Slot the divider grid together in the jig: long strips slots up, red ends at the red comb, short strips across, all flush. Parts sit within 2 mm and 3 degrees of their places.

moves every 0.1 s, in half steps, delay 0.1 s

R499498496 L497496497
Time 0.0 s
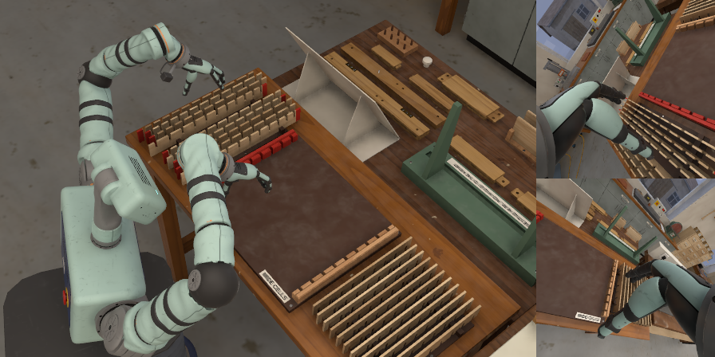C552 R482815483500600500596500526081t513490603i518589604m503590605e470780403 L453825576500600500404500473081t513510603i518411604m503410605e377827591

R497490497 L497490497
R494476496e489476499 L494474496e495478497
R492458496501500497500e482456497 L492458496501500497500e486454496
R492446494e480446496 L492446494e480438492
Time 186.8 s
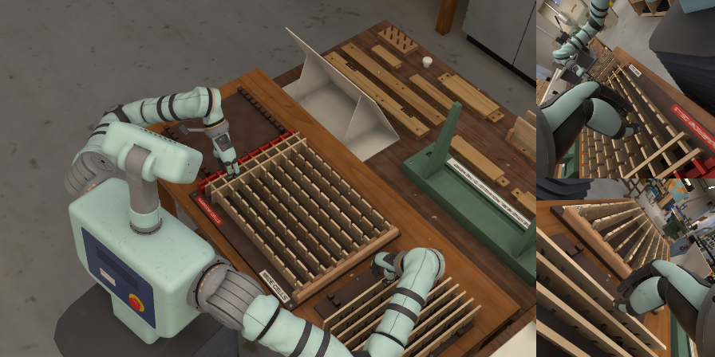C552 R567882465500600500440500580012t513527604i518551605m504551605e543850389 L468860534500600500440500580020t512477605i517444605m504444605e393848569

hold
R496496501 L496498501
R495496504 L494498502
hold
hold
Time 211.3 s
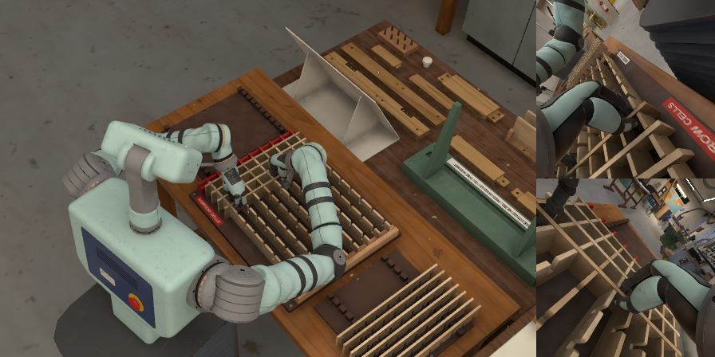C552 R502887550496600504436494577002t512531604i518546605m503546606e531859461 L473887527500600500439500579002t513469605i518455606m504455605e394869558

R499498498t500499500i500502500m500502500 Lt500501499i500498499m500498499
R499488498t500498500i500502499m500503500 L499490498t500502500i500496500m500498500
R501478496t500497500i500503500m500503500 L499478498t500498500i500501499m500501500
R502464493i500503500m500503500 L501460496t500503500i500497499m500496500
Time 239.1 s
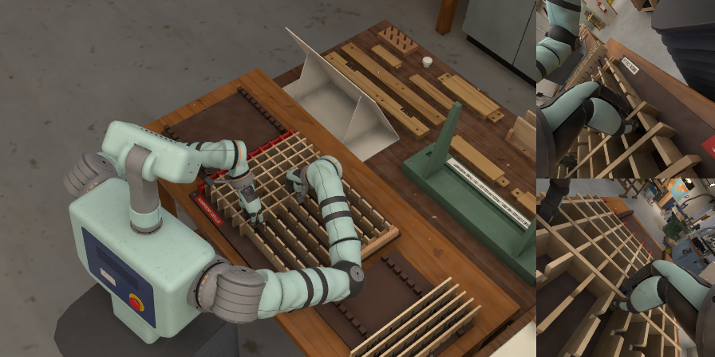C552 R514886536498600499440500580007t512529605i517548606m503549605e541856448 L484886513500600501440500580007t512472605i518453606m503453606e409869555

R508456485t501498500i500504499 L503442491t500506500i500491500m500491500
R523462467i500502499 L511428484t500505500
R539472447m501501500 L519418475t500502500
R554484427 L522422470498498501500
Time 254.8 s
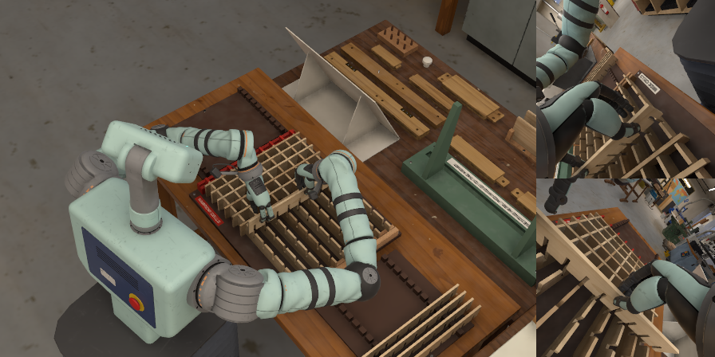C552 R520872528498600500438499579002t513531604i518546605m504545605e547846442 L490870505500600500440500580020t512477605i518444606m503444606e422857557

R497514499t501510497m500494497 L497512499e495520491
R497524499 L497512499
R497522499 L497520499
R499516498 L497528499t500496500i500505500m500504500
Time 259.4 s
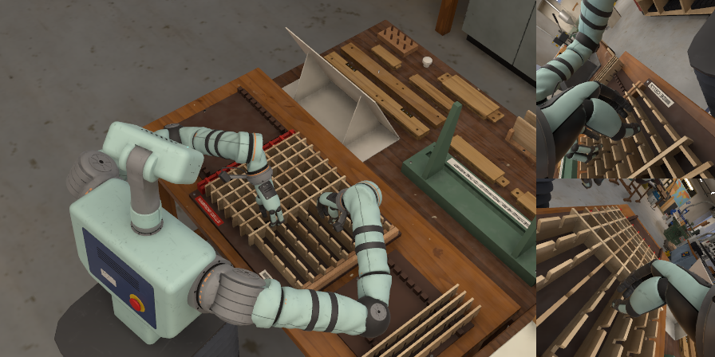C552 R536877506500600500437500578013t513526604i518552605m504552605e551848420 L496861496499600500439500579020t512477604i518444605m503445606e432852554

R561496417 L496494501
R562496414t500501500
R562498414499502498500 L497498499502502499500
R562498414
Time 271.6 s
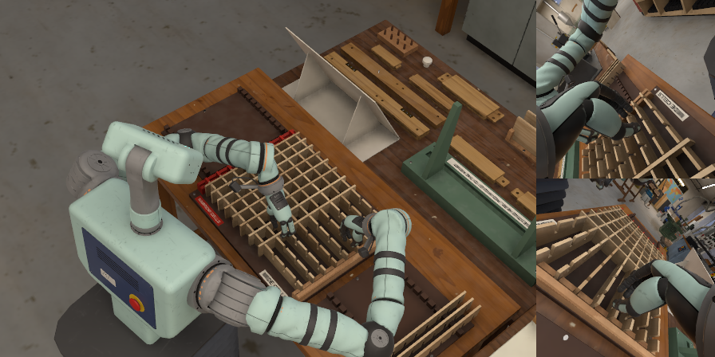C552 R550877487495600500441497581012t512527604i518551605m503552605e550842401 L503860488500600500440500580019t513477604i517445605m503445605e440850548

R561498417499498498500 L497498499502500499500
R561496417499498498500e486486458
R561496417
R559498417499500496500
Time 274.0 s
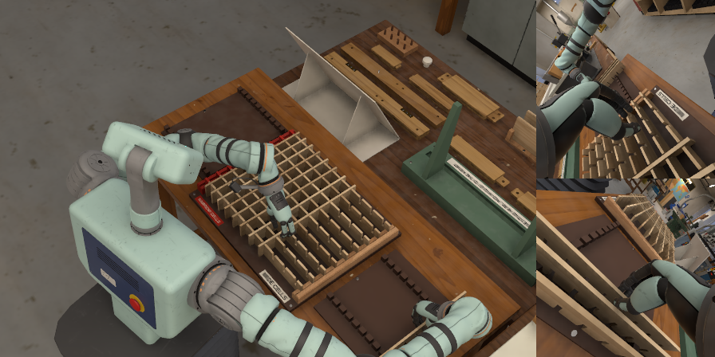C552 R589888435500600499440501580005t512530604i518548606m504548605e543838382 L503860488500600501440500580019t513477604i517445605m503445605e440850548

Rt500501500i500498500m499500500
Rt501505498i499497498m500500499
Rt501510496i499494496m500498498
R497496499t502512495i499494496m500497498
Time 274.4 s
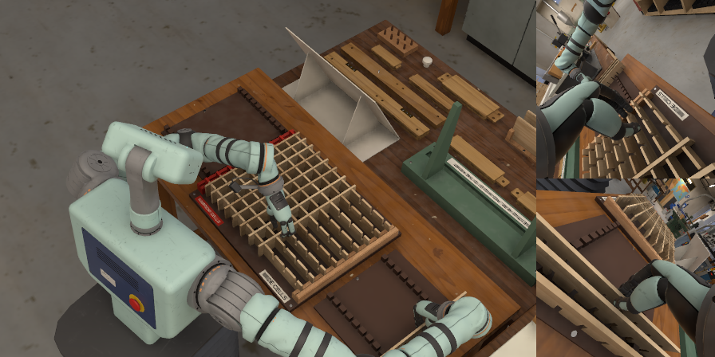C552 R589888435500600499440501580003t512530605i517545606m503546605e543838382 L503860488500600501440500580019t513477604i517445605m503445605e440850548

R497486499t501511496
R498472501t501511497i500492497m500496499
R496456501
R496442499
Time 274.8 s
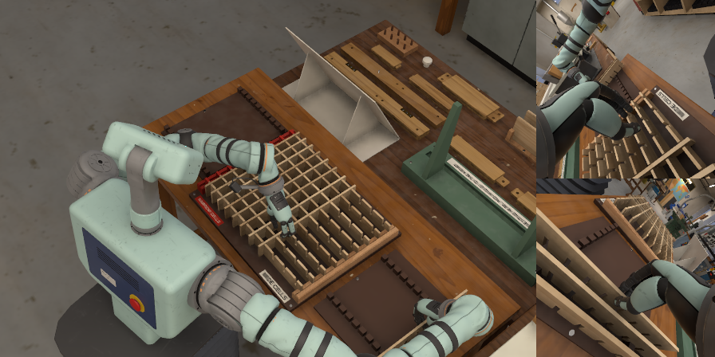C552 R589885435500600499440501580002t512532604i518546605m503546605e543837382 L503860488500600501440499580019t513477604i517445605m503445605e440850548

R496436499
R496438499
R497450499
R498466501
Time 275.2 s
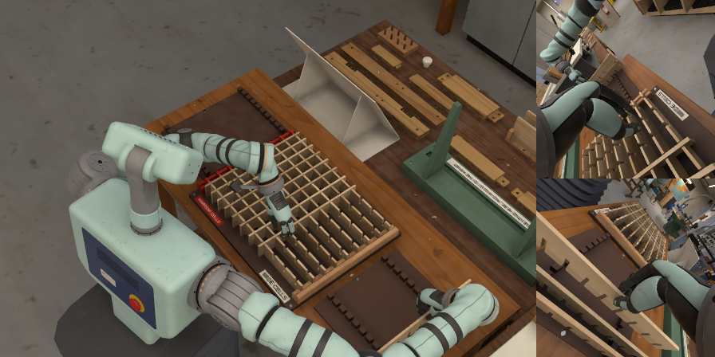C552 R589873435501600499440501580002t512531604i518545606m503546605e544829381 L503860488500600501440500580019t513477604i517445605m503445605e440850548

R496482499
hold
hold
hold
hold
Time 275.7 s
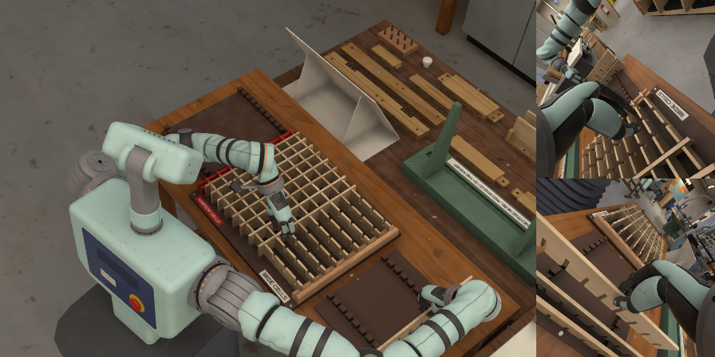C552 R589870435500600499440501580002t512531604i518545606m503546605e544827381 L503860488500600501440499580019t513477604i517445605m503445605e440850548

R487496513 L498496501
R474496530 L498494501
R459496549 L496494501497500499500
R448494566
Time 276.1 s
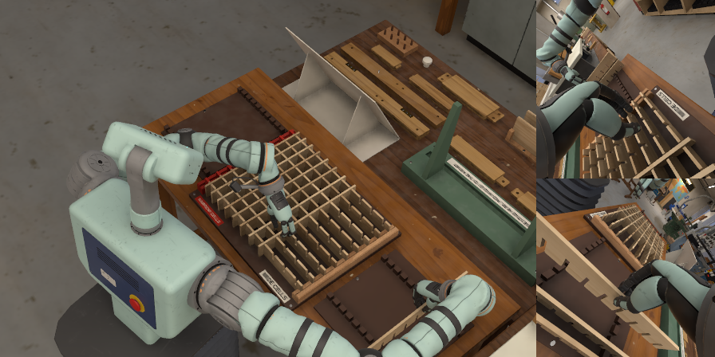C552 R586870440500600499440501580002t512531604i518545606m503546605e544827380 L503860488500600500440500580019t513477604i517445605m503445605e441850548

R438494575503500501500
R435494578
R438494580501502502500
R438494580
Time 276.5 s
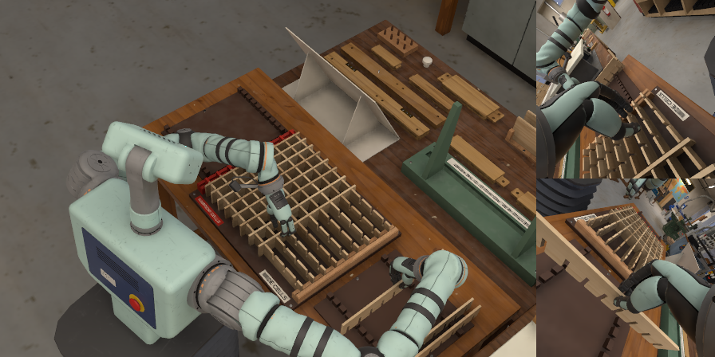C552 R573870456500600499440501580002t512531604i518545606m503546605e545829382 L503860488500600499440501580019t513477604i517445605m503445605e440850548

R438494580
R436494580
R436494580
R436494580503500501500
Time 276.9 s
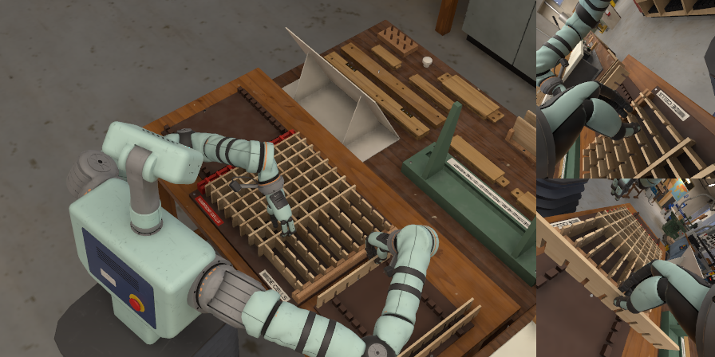C552 R560869474500600498440501580002t512531604i518545606m503546605e548833390 L503860488500600499440501580019t513477604i517445605m503445605e440850548

R436494580
R436494580
R436494580
R436494580501502502500
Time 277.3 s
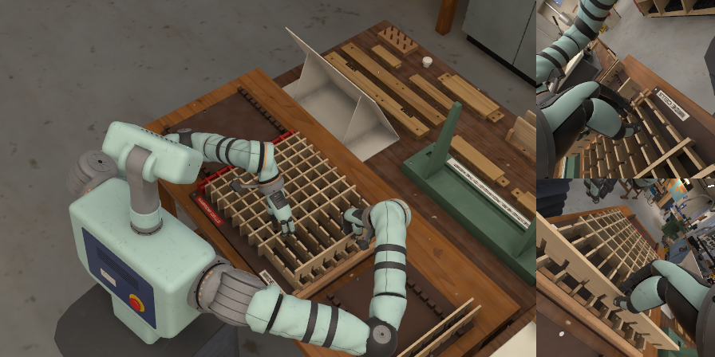C552 R548869489499600499440500580002t512531604i518545606m503546605e551838403 L503860488500600499440501580019t513477604i517445605m503445605e440850548

R439496577 L497502499
R445498571 L497508499
R458504552t502511496m501495497 L496514499
R471510533 L496518499
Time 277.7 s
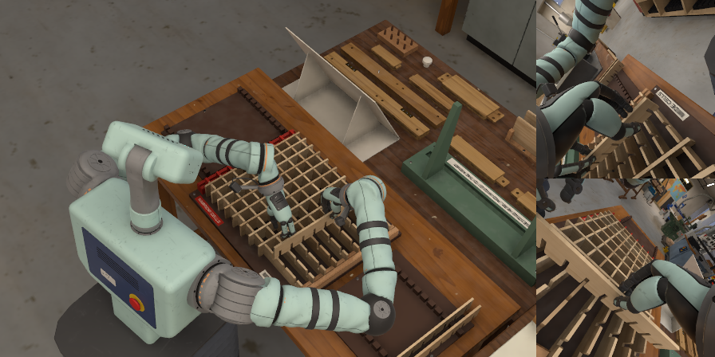C552 R535869507498600499441500581002t512531604i518545606m503546605e552841418 L503862488500600499440501580019t513477604i517445605m503445605e440851548

R484512516 L497516497
R495510504 L497510499
R497504499
hold
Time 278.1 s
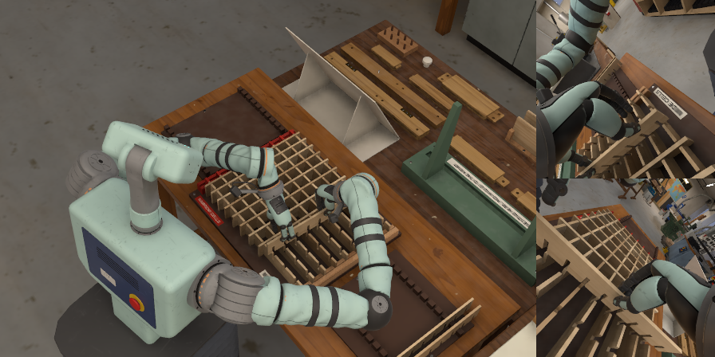C552 R533872510498600499441500581002t513531604i518545606m504545605e552844423 L503865488500600499440501580019t513477604i517445605m503445605e439853547

L496498499
hold
hold
hold
R497496499500498500500 L497516499
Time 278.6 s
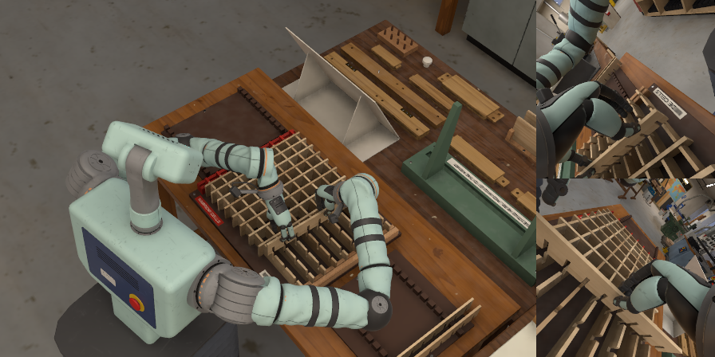C552 R532872511498600499441499581002t513531604i518545606m504545605e552844423 L503865488500600499440501580019t513477604i517445605m503445605e439854547

R498496501500496500500 L497534499
R496500501500496500500 L497532499502500499500
R496504501 L498520501
R497514499499498498500m500496499 L498510501e497496505
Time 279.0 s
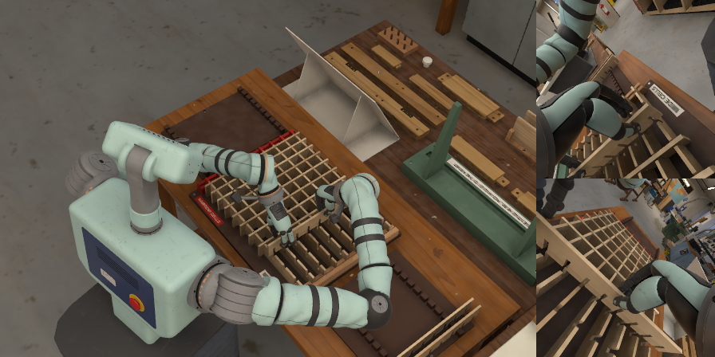C552 R532873511498600499439499579002t513531604i518545606m504545605e551844423 L503871487500600500440500580019t513477604i517445605m503445605e437858546

R497522499 L497510499e497492509
R497522499500500500500 L496520499
R497516499 L496528501t500497500i500501500m500503500
R496506499 L498522501t500495500i500503500m500505500
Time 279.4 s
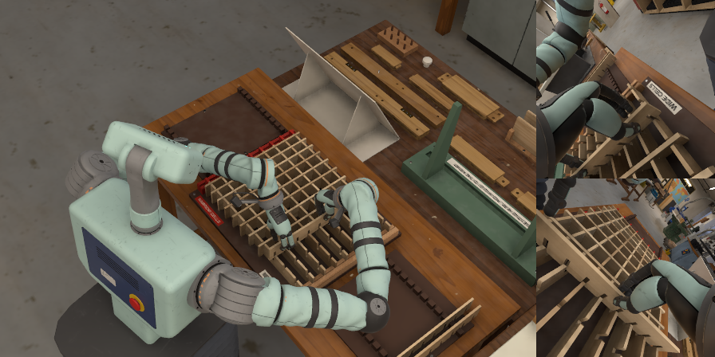C552 R533878510498600499439500579002t513531604i518545606m504546606e551847423 L503876488500600500440500580019t513477604i517445605m503445605e436858547

L497510499m500505500
Lt500496500i500503501m500505500
Lt500496500i500503500m500505500
Lt500496500i500505500m500506500
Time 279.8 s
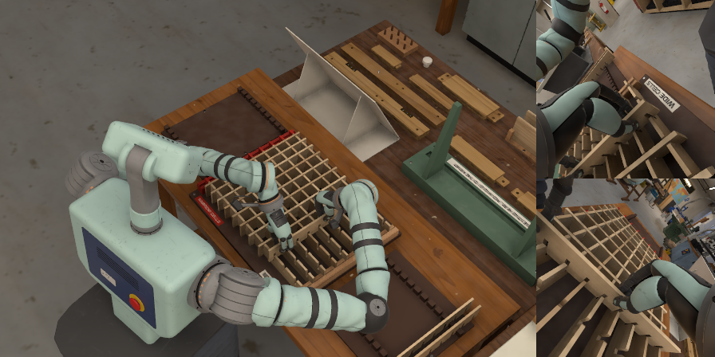C552 R532879510498600499439500579002t513531604i518545606m504546606e550848423 L503879487500600500440500580009t513471604i517448605m503451606e435860546

Lt500496500i500506500m500506500
Lt500501500m500501499
Li500506500m500500499
Lt500496499i500502499m500503499
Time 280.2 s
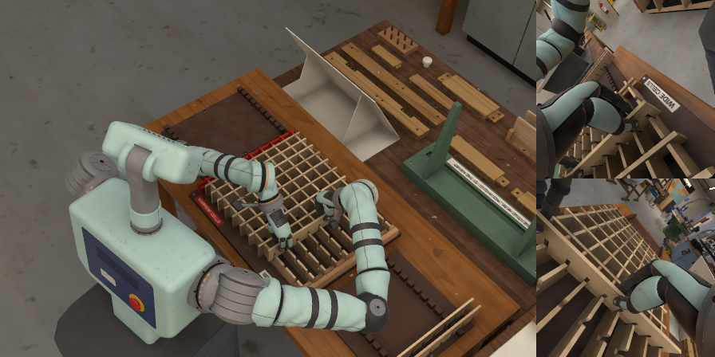C552 R532879510498600499439500579002t513531604i518545606m504546605e550848423 L503878487500600500440500580004t513471605i517454606m503454606e435860546

Lt500491498i500503498m500505499
Lt501487496i500505497m500506498
Lt501487496
Li500506498m501506497
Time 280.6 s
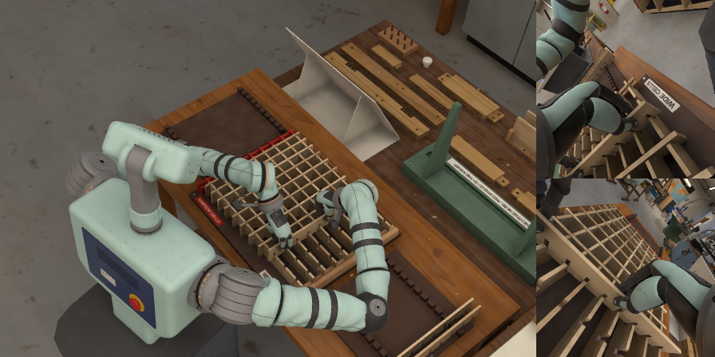C552 R532879511498600499439500579002t513531604i518545606m504546605e550848423 L503878487500600500440500580002t513469605i518455605m503455606e435860546

hold
R498498501
L496500501
R497500499 L496502499
R497500499 L497504499
R498502501501500497500 L497504499
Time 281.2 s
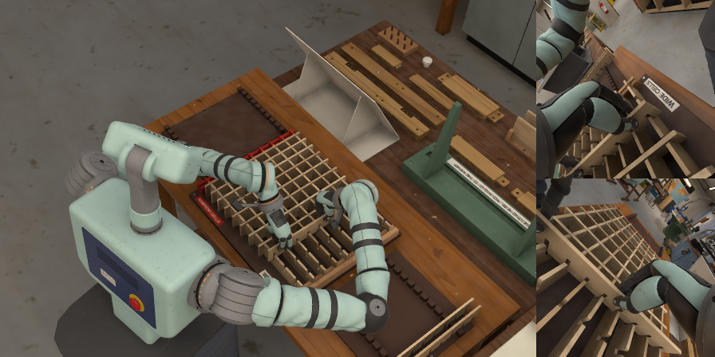C552 R533879511498600499439500579002t513531604i518545606m504545605e550848423 L503879488500600500440500580001t513469605i518455605m503455606e435860546

R498506501 L497508499502498499500
R497510499 L496512499
R497516499 L496516499
R497520499 L497520499
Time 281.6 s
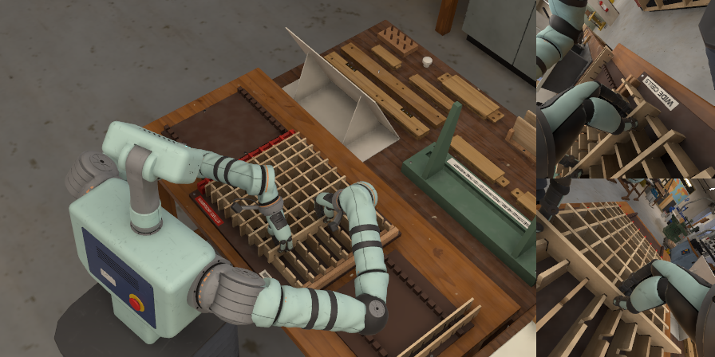C552 R533881511499600500439500579002t513531604i518545606m504545605e550849422 L503881488501600501439499579001t513469605i518455605m503455606e434862546

R498522501 L497522499
R496520501 L496522499
R496512499 L496512499
R497502499
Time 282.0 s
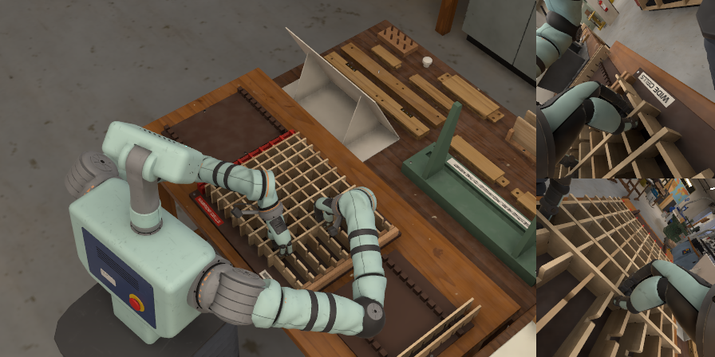C552 R533886511499600500439500579002t513531604i518545606m504545605e549852422 L503887487501600501439499580001t513469605i518455605m503455606e432865544

hold
hold
R498500501t500505499i499496499m500498499 L498500501t501494498i499503499m500503498
Rt499500500i500500501m500499500 L498502501t501500500i500500501m500501500
Rt500499500i500501500m500501500 Lt500501500i500499500m500499500
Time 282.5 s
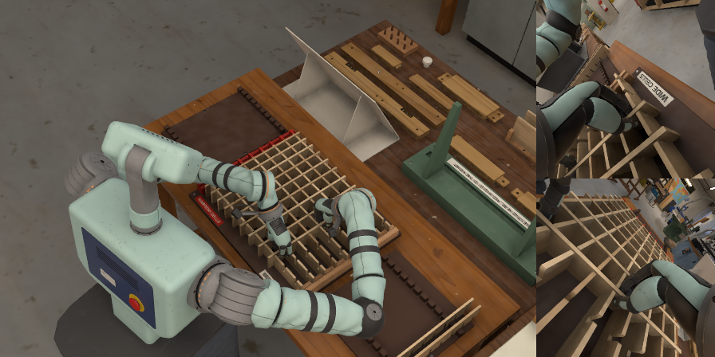C552 R532887511499600500439500579002t513531605i518546606m504546605e549852422 L503887487501600501439500580002t513469605i518455605m503455606e432865544

Rt500499500i500502499m500502500 L498498501t500501500i500498499m500498500
R497490499t500498500i500504500m500503500 L498488501t500502500i500498499m500498500
R497476499t500498500i500504499m500503500 L497476499t500499500i500501500m500501500
R500462494t500497499i500504499m500503500 L499458496t500504500i500495501m500495500e514482504
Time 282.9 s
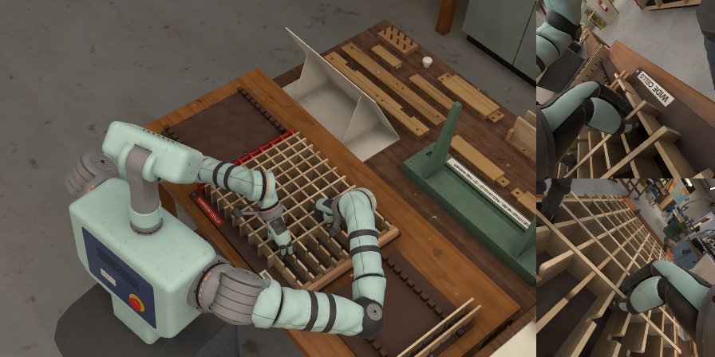C552 R533887511499600500439500579006t513529605i518547606m504548606e549852422 L503887488500600501439499579006t513471605i518453605m503453606e432865544

R506456485t500499500i500503499m500503500 L502442493t500506499i500492500m500491499
R521460468i500502500 L509430482498502501500e535444511
R536472450497500499500 L518420473t500503500e546424510
R551484431 L523422467
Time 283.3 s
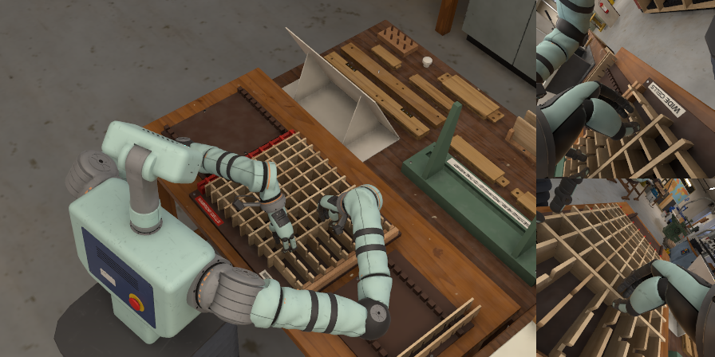C552 R536878506499600500439500579012t513527605i518552605m504551606e551847419 L505873485500600501440500580018t513476604i518446605m503445605e438857546

R557492418497500499500e499482433 L522432465
R560496415497500497500e495482432 L515452474
R562496414495500497500e491476435 L506472487497500499500
R561496417495500497500 L499486498
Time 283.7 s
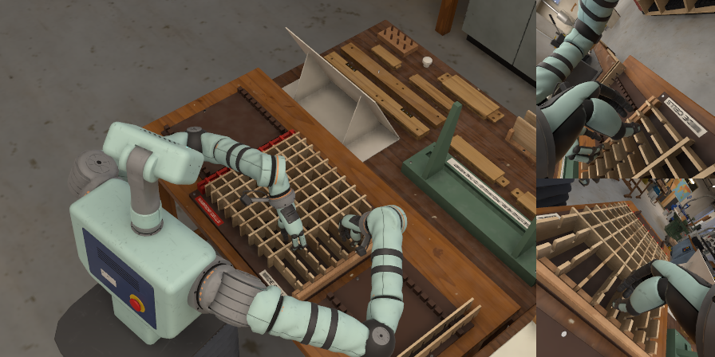C552 R548877490501600498439502579012t513527605i518552606m504552606e550842404 L509862479500600501440499580020t513477605i518445605m503444605e447844544

R561496417
R562496414497500497500 L496498499
R563496412
R563498412497500497500
